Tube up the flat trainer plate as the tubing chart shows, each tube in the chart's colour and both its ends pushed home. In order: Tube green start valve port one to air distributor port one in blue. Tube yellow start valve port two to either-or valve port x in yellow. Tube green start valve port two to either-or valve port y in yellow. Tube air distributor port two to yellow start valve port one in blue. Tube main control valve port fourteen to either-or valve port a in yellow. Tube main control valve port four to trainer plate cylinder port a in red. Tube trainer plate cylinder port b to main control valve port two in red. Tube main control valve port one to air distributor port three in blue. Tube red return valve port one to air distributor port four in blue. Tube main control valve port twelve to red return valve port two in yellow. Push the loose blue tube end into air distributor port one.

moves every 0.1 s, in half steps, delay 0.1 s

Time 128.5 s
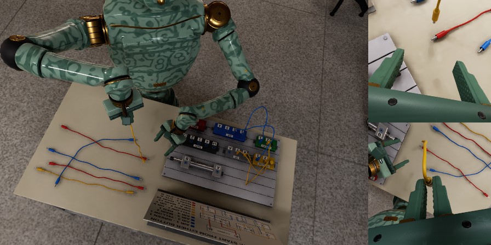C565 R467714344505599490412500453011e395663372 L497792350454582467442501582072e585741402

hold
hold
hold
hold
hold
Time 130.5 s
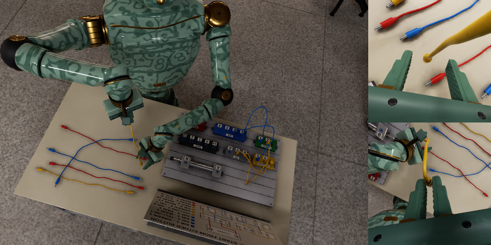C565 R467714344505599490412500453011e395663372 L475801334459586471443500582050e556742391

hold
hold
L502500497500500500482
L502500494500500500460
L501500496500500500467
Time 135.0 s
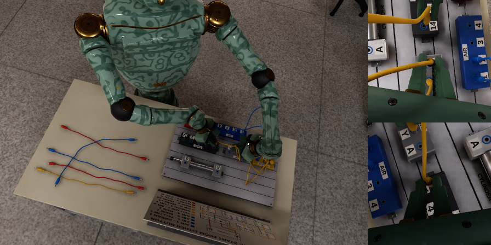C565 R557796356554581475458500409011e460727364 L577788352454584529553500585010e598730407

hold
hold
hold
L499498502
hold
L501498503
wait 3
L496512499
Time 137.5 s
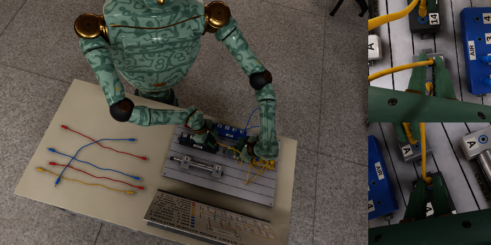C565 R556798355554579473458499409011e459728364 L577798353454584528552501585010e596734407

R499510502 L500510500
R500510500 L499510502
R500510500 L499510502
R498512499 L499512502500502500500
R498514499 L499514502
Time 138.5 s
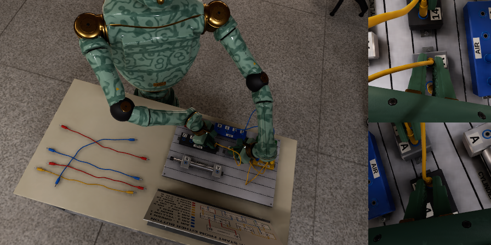C565 R556801355556578473458498409011e459732366 L577802353454584528553501585010e593735405

R500522500 L499518502
R498496499 L500502500
hold
hold
R500498500
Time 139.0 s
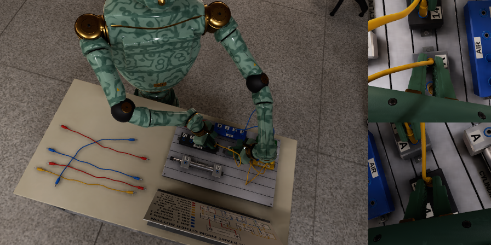C565 R557802355555579474458499409011e459732365 L577802353453584528553501585010e593736405

hold
hold
R498502499 L499506502
R498506499 L499510502
R498508499 L499512502
hold
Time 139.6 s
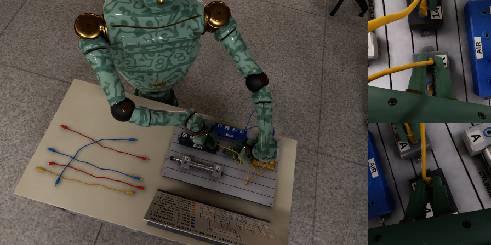C565 R556802355556579473458499409011e459732366 L577802353454584528553501585010e593736405

hold
R501500498500500500500 L501502498
hold
hold
hold
R500500500 L500500500500500500500
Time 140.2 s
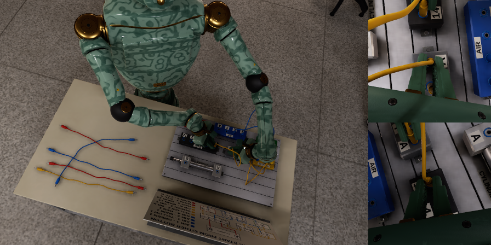C565 R556802355556579473458499409011e459732366 L577802353454584528553501585010e593736405

hold
hold
hold
R500500500500500500513 L500500500500500500513
hold
hold
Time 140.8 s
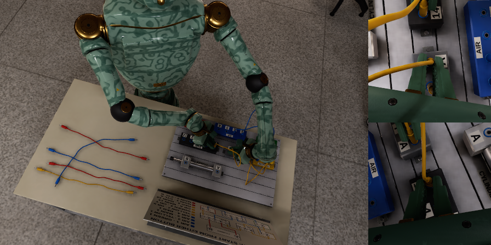C565 R556802355556579473458499409024e459732366 L577802353454584529553501585012e593736405

hold
R496494502 L501496498
R484480509 L511484495498500499500
R468462515501500503500 L520468489
R451438522501500506500 L532444481500498500500
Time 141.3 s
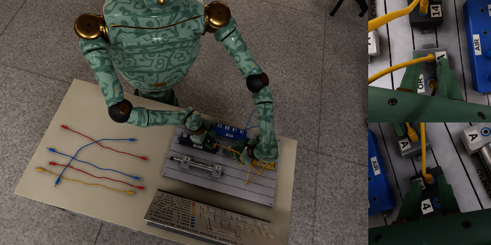C565 R553798357555579473458499409024e455730363 L580799351454584528553501585023e593734404

R436420526504500508500 L539422475500494500500
R419420520509496516500e446420463 L534408475500484500500
R406428511510494524500 L525402478502474501500
R396438499512494528500 L503400485502470501500
R389448492513494531500 L475406490502468501500
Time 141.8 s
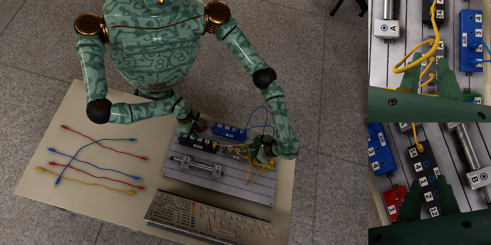C565 R530778360542589481461499408024e439710354 L587774345450584519537501593023e599722404

R385456487513494531500 L441428491502468501500
R380464484513494531500 L412454491501468503500
R377472481513494531500 L397474490501468503500e516498516
R375480480513494531500 L393488490501468503500
R374486482512494532500 L391496489499468504500
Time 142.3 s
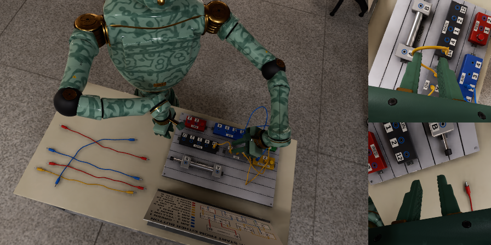C565 R501769355520598492465499406024e422697353 L567762342446584505510500599023e605719410

R374490482512494532503 L391502489499468504504
R373496481512494532500 L393504490501468503500
R373500481512494532500 L393506490501468503515
R373502481510496531500 L393508490499470504500
R373504481510496531500 L396508489498470503514
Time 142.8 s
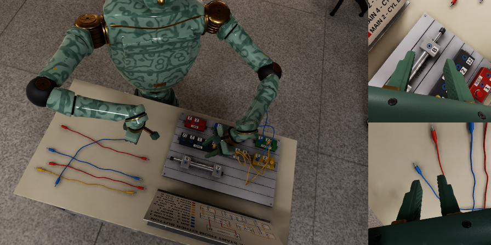C565 R462768349489599503471500404027e401690358 L535763337445583487477500597042e601724407

R373504481509494533500 L405506491499472502500
R373504481509494533500 L418504492499478502515
R373504481509494533500 L438504494499486502500
R374504482509494533500 L459502496
R375504480507494532503e463514518 L481502499
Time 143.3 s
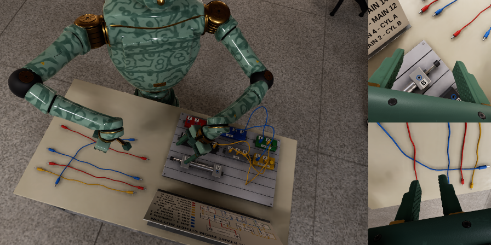C565 R431769344464593509476500403027e391689363 L517765335448582478460500592071e594725401

R374504479507496532500e461524522
R373510481506496533500e460532523
R377516481506494533500e468538519
R382530482507494532500e474540516
R390548483506494531500e482552512
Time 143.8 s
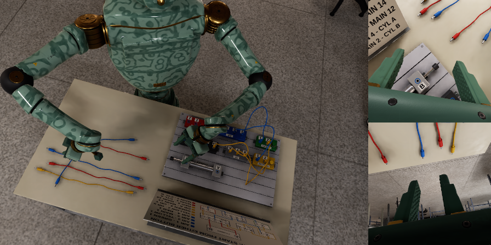C565 R397772338438578513480501402030e380696369 L515765335448582477460500592071e592725400

R405570486505494532500
R426586491504494529500
R453588494503494524500
R472582498502496518500
R487566501
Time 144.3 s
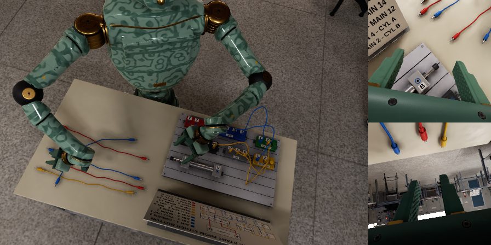C565 R376793335420558514484501401030e382711368 L515765334448582477460500592071e592725400

R494546501
R497522501
hold
hold
R494514501
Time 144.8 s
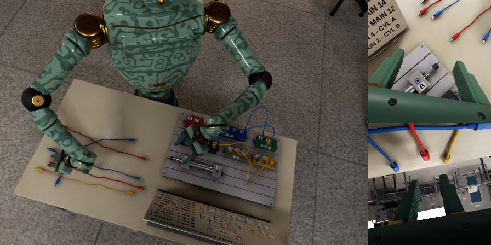C565 R375801335419557513485501401030e386719366 L515765334448582477460500592071e592725400

R489530502
R488542504498500499500
R491546503498502499500
R494536501
R500520500
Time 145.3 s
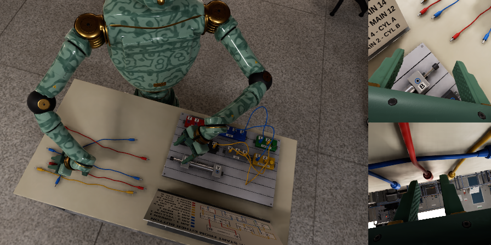C565 R372812335419557513484500401030e389726367 L515765334448582477460500592071e592725400

R502508501
R502504501498500499471
hold
R498504499
hold
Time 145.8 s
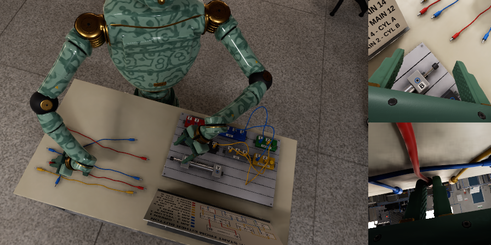C565 R373812336419557513484500401011e390727367 L515765335448582477460500592071e592725400

R499500497
R499482497
R503458499498500496500
R514430507498502489500
R524410514496506481500
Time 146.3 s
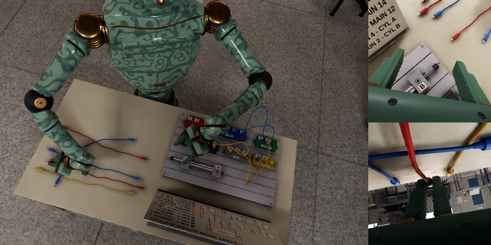C565 R374806335420559513484499401011e387723367 L515765334448582477460500592071e592725400

R537400520495508475500
R550398527496510473500
R562402533495512475500
R570406536495512475500
R576410538495510475500
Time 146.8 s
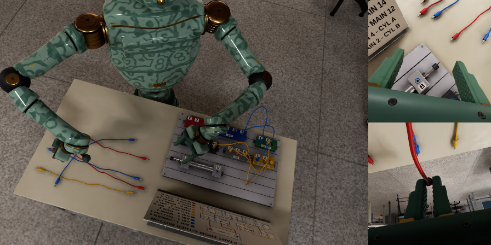C565 R389777344441579514475499403011e371702377 L515765334448582477460500592071e592725400

R581416538495510475500
R586420537495512475500
R590422535494512474500
R592422532494510474500
R595422531494510474500
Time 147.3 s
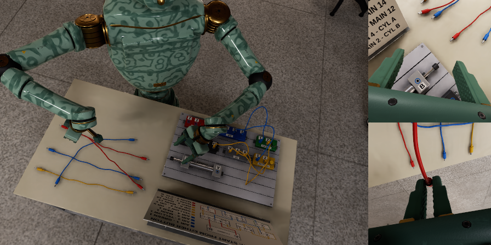C565 R413755353464592512466499406011e370691379 L515765334448582477460500592071e592725400

R597424525491510474500
R598424516490510472500
R597422503489510470500
R593422488490502469500 L496498502
R576426460493466468500 L484500509
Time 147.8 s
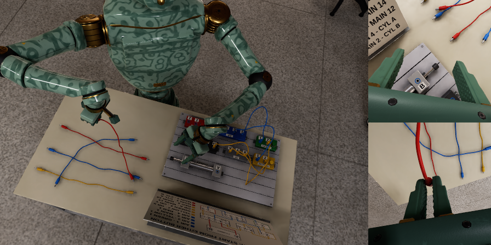C565 R440733356490599504460499409011e377680376 L515765335448582477460500592071e592725400

R558432433493432471500 L470504519
R543436416496418481500 L453510526
R536440406498416489500 L444520532
R534448404497416501500 L446536533
R529458411493416510500 L451550529
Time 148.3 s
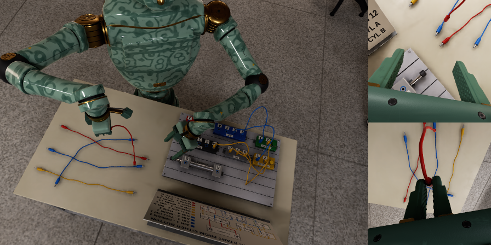C565 R451717336504600502524501403011e385680369 L504769340448582477460500592071e589727398

R525474435491414513500 L463562523
R525488459488412514500 L473566515
R526494472486414510500 L483564510
R529494479487420508500 L490556508499500502500
R526496486488436507500e516512491 L497544505
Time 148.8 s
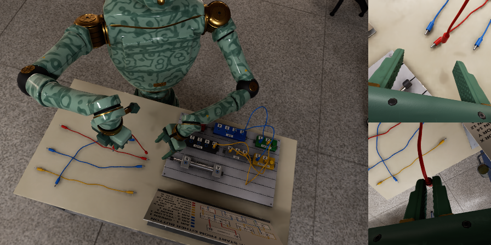C565 R458712322495600491587500451011e401681360 L496786345448582478460500592071e583737399

R520496492491452503500e507502497 L501530503
R511496498494474501500e505506496 L501514503
R503498499497492501500e501504498 L499502502
R500500500
L500500500
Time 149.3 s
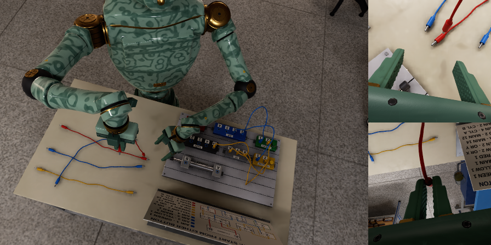C565 R462712320496599484598500480011e404683359 L496792345447582477460500592071e582742401

hold
hold
hold
hold
hold
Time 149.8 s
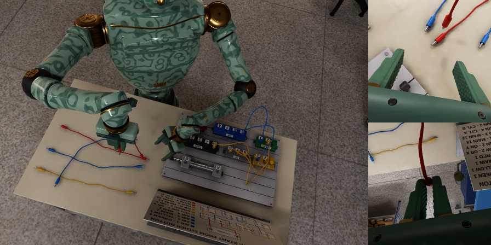C565 R462712320496599484598500479011e404683359 L496792345447582477460500592071e582742401

hold
hold
hold
hold
hold
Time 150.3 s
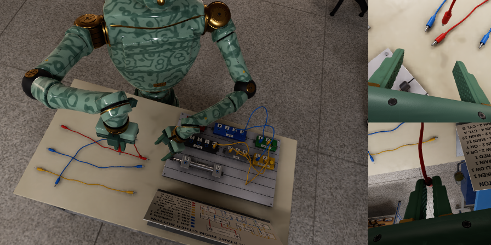C565 R462712320496599484598500479011e404683359 L496792345447582477460500592071e582742401

hold
hold
hold
hold
hold
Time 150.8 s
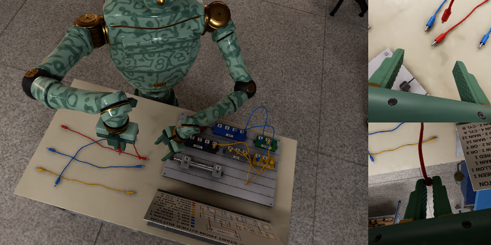C565 R462712320496599484598500479011e404683359 L496792345447582477460500592071e582742401

L478506497501500498516
L452516492502500497500
L432522485503500495500
L422522483502500494500
L423516481500500493500
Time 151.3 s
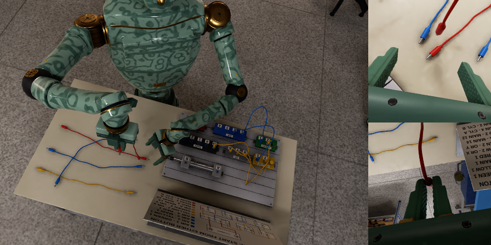C565 R462712320496599484598500479011e404683359 L484796342449584479461499592087e572743396

L432512483502500494461
L448506484501500496500
L463502487499500497500
L480500494
hold
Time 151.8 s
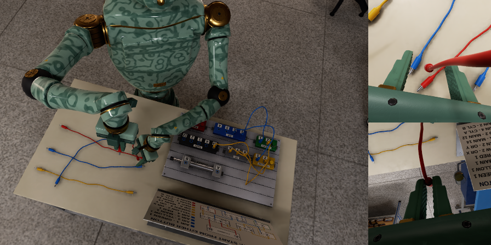C565 R462712320496599484598500479011e404683359 L469799337453586481461499592048e552742391

hold
hold
hold
hold
hold
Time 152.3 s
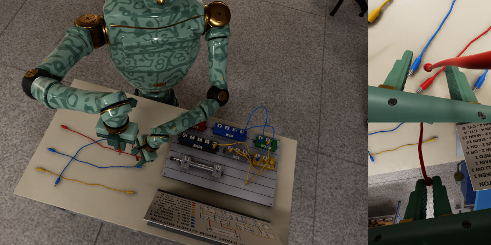C565 R462712320496599484598500479011e404683359 L469799337453586480461500592048e552742391

hold
hold
hold
hold
hold
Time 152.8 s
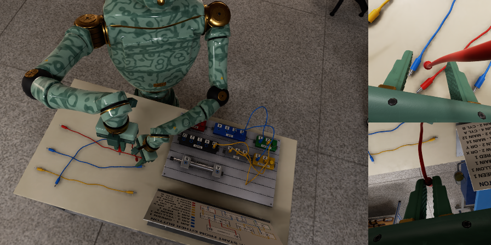C565 R462712320496599484598500479011e404683359 L469799337453586480461500592048e552742391

hold
hold
hold
hold
hold
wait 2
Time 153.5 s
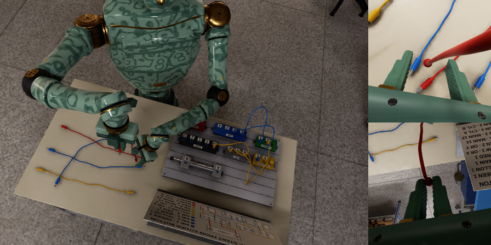C565 R462712320496599484598500479011e404683359 L469799337453586480461500592048e552742391

L504502501502500494482
L509504501504500491460
L507502500502500494463
hold
L501498503500500500500
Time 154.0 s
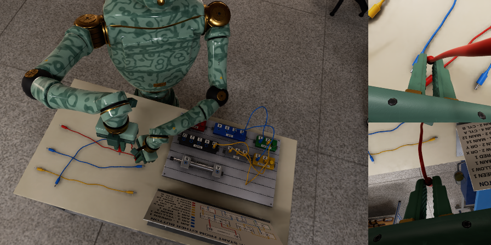C565 R462712320496599484598500479011e404683359 L470799337457588482461500592010e551741390

R501500503501500498500 L501494503
R503508502506500499500 L502474501
R507520505509506497500 L508448498e517470485
R522532510513528495500 L524428497500504500500e533458484
R539540517516550494500 L539416495500510500500
